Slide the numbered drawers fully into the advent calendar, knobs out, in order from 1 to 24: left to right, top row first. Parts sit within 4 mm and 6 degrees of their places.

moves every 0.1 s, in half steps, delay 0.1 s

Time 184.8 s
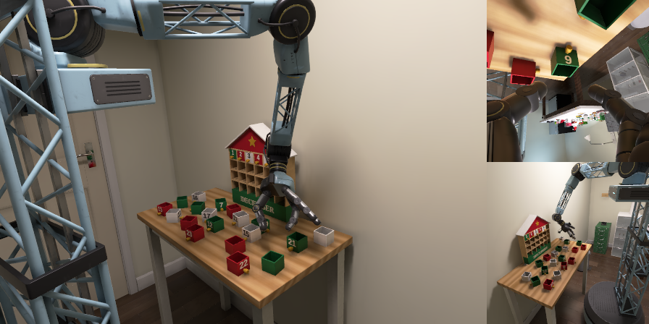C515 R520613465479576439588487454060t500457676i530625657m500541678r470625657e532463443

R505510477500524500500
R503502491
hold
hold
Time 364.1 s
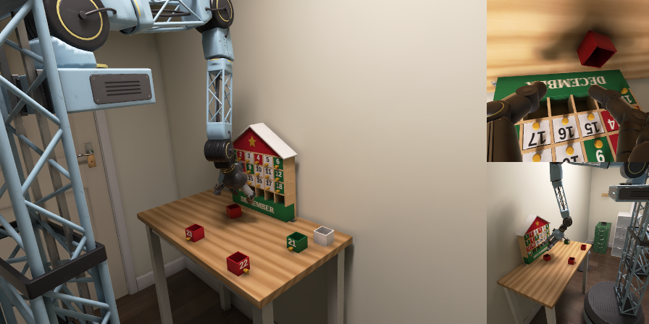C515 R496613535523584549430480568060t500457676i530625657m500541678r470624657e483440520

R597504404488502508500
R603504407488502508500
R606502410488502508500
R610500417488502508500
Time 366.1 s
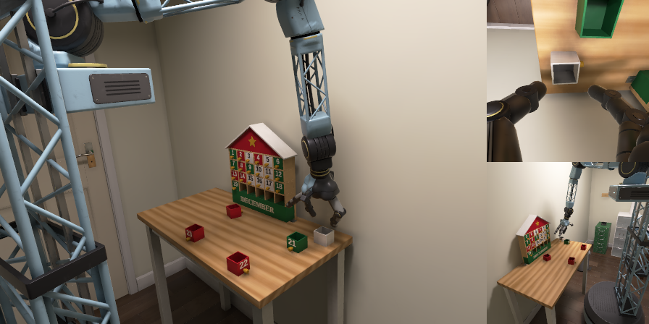C515 R561619487510596527434486574061t500456676i530625657m500541678r470624657e528441453

R505556510e501554525
R501552499
R501548499
R503530500
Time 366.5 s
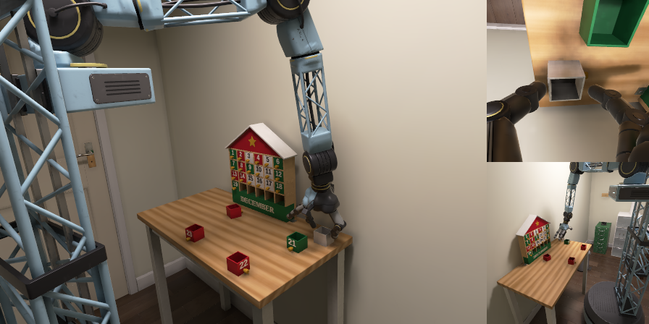C515 R561630488510596527434486574061t500456676i530625657m500541678r470624657e528452456

hold
R503498500
hold
hold
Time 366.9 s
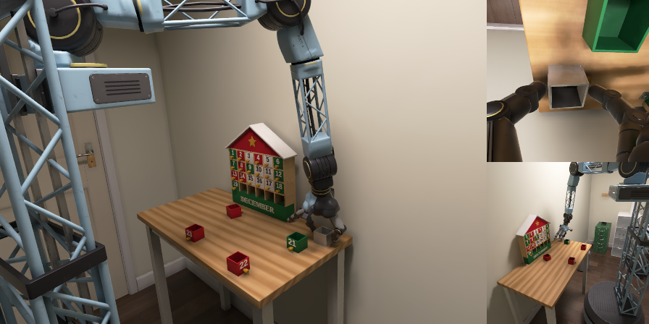C515 R561632488510596527434486574061t500456676i530625657m500541678r470624657e528454457

hold
Rt500503500m500497500
Rt500505500m500495500
hold
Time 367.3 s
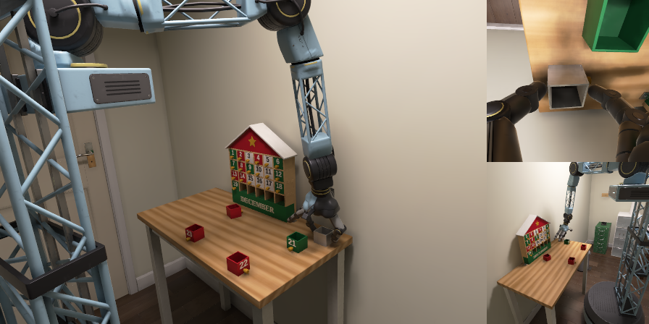C515 R561632488510596527434486574057t500458676i530625657m500539678r470624657e528454457

Rt500505500m500495500
Rt500505500m500495500
Rt500505500
Rt500502499i500498502r500499501
Ri500493506m500496499r500494505
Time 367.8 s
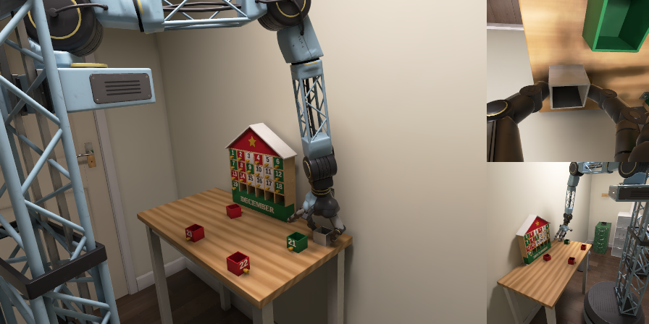C515 R561632488510596527434486574049t500462676i530625657m500535678r470624657e528454457

Rt500503499m500494499r500493506
Ri500492506r500492506
Ri500493505r500492506
Ri500493505r500493505
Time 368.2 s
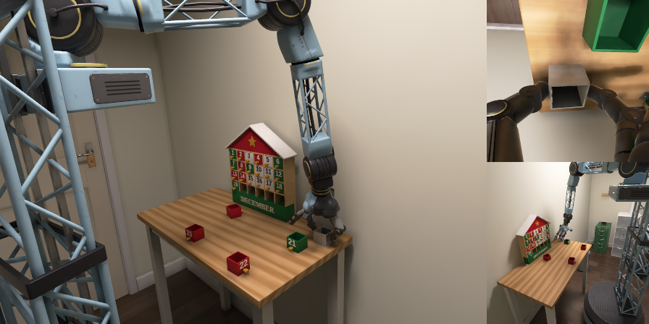C515 R561632488510596527434486574049t500462675i530616664m500534678r470616664e528454457

hold
R500482500t500506499i500495504m500492498r500495503
R500454500i500492505m500491498r500492505
R499426501500498500500t500507499i500492505r500492505
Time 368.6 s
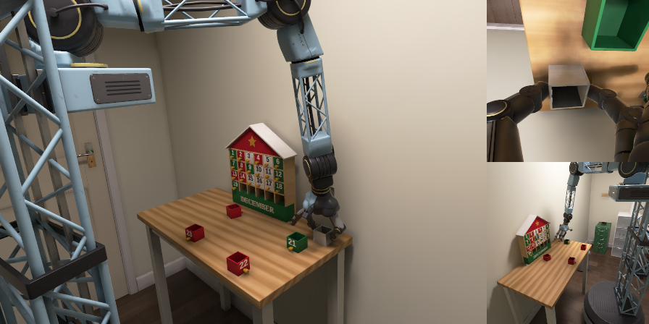C515 R562628488511596527434486574048t500462675i530609669m500534678r470609669e528450457

R492414503500496500500i500493504r500492505
R469420515500486500500i500493504r500492504
R433444534501472501500e482440516
R403472552500458503500t500506499i500494503m500491498r500494503e483464528
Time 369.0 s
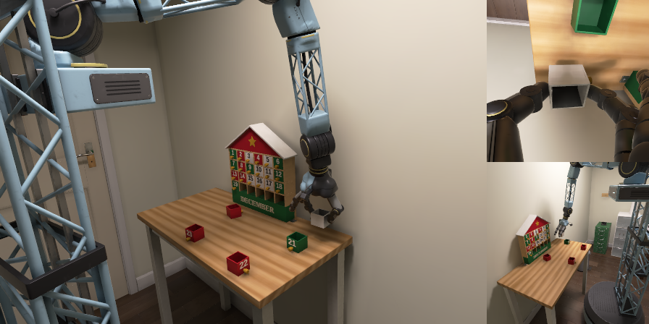C515 R556612492508595529427486567048t500463676i530601674m500534678r470599674e525434458

R388492559499450501500e480482545
R384500564500448500500
R379504563500446500500i500497501r500498501
R385508562500448500500
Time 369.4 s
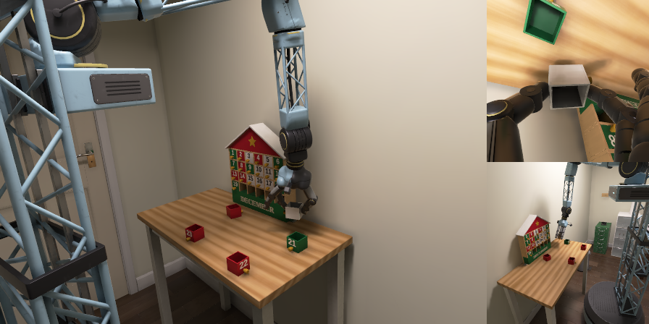C515 R532611504498596529408487536048t500463676i530597676m500534678r470596676e520431469

R393516556500452503500e475510559
R414530546500462503500
R443544529501476501500
R469556515500488500500
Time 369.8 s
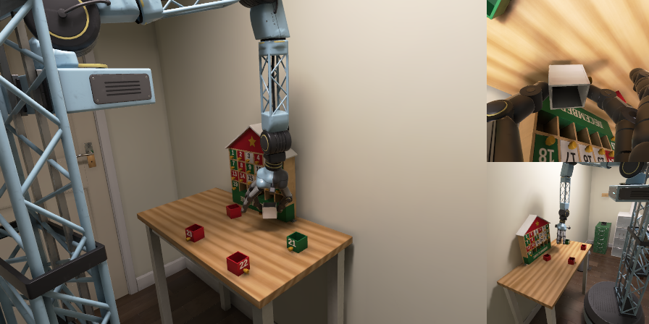C515 R515617514489595528401486510048t500463676i530595676m500534678r470595676e516436481

R487562505
R499560501500498500500
R500556500
R500540500
